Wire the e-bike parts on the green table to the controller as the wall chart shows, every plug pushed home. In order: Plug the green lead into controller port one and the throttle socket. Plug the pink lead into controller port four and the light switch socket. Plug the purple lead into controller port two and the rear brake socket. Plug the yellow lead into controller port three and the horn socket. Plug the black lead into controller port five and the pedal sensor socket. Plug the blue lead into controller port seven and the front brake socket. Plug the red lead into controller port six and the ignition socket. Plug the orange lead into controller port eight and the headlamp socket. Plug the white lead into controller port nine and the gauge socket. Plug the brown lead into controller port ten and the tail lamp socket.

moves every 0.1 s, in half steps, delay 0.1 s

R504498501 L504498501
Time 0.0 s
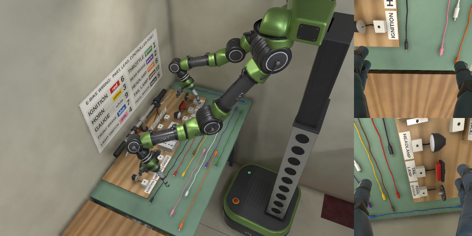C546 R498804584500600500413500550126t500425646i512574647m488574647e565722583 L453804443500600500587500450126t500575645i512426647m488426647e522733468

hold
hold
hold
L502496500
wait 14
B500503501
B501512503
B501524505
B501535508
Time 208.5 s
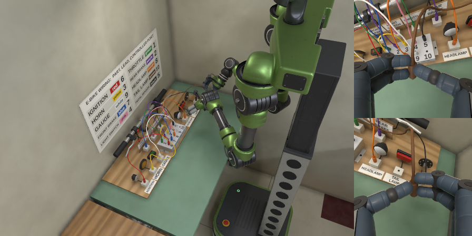C546 R522798596430565530510467594002t500491627i512510631m488512632e613767528 L498797548431570516554536576003t500509627i512489630m488489631e556768445

R454484482474530524500 L486488527533468513500
R457490485474530522500 L486494527533468513500
R459496489474532520500 L486500523533468513500
R465504495479526520500 L485504519531482512500
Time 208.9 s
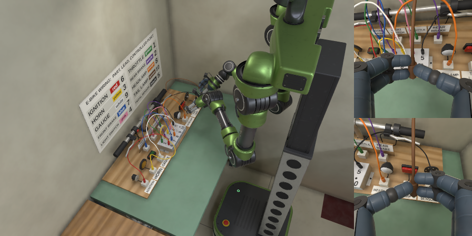C546 R514796594427560533529484594002t500491627i512510631m488512632e616767527 L495795552423562514536524590003t500509627i512489630m488489631e556768446

R472512500492516521500 L487508511527504510500
R478520504502506522500t500512492i500488493m500486491 L486512503525524508500
R482528505508502523500t500509495i500491495m500489493 L486518497527534510500
R482534505510500523500 L484522495531532514500t500491494i500509495m500511493
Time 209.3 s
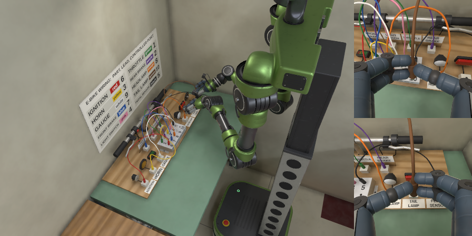C546 R510797594425555536539493592002t500491627i512510631m488512632e617767526 L493797555420556521534513593003t500509627i512489630m488489631e556768444

R482540505512500523500 L482528497533524515500
R485540507512500521500 L482528497531514518500t500491495m500510494
R487538507509500517500 L484528499527506518500
R489534507507500515500 L488528501525502516500
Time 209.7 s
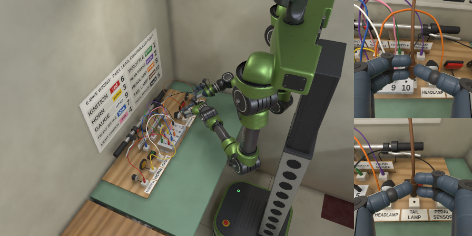C546 R506804596418541539540493591002t500491627i512511631m488512632e617767527 L490801556421543544549499587003t500509626i512489630m488489631e559768437

R488534505507500515500 L486530499521496516500
R488540505509500517500 L482536499516484521500
R486546505510500519500 L480542500510476523500
R486546505510500519500 L484540503502472522500
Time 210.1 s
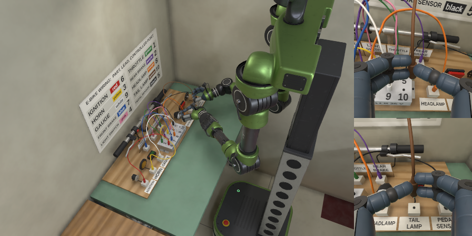C546 R504810597415532541541492591002t500491627i512511631m488512632e615767529 L487806556416529545545494589003t500509626i512489630m488489631e558768438

R486546505509500517500 L486536505495472518500
R488540505507500515500 L488532505487470515500
R490534505 L490532503481470514500
R492528503 L490532501483474509500m500511493
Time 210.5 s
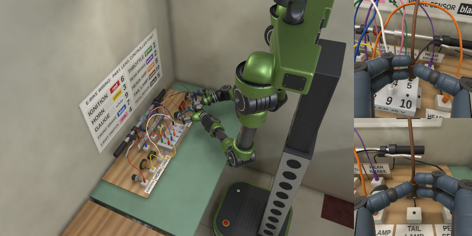C546 R501818598412521542542492591002t500491627i512511631m488512632e611768533 L484812557407520530531501595003t500509626i512489630m488489631e556768446

R492522503 L488536501m500510494
R496514500 L490530501
R498506500
L498506498
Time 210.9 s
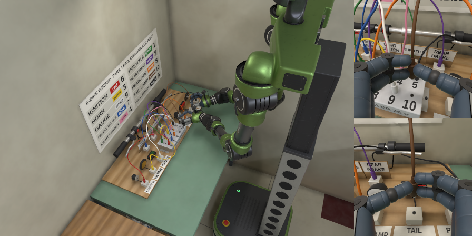C546 R500821599412520542542492591002t500491627i512511631m488512632e609768535 L482817557404519520522507597003t500509626i512489630m488489631e553767454

hold
hold
hold
R500500498 L502500498
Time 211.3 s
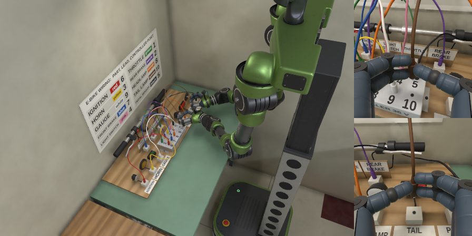C546 R500822599412520542542492591002t500491627i512511631m488512632e608768536 L482818557404519520522507597003t500509626i512489630m488489631e553767455

R500510498e498510502 L502510498e500510502
R500526498e500526500 L502526498e500526502
R502542498e500542500 L502542498e500542502
R502548498e500552500 L500550500e500552502
